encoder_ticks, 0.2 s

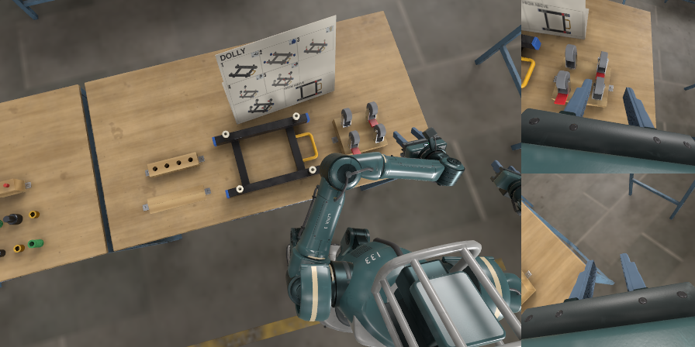R joints 84 100 -72 138 -118 75 62, 393 -421 1060, 64 -25 -73, -36 -93 0, 38. L joints 108 -11 -99 83 -117 94 107, 497 -114 1070, 72 17 -67, 23 -97 1, 50. Torso joints 387. Base. Camera 196 344 1990, 17 0 -98, 2 -100 0
3003,3190,1224,3616,701,2902,2755,38,3278,1919,925,2995,722,3120,3269,50,387,0,0,2048

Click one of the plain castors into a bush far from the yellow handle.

3003,3190,1224,3616,701,2902,2755,38,3232,1916,890,3017,697,3107,3322,50,387,0,0,2048
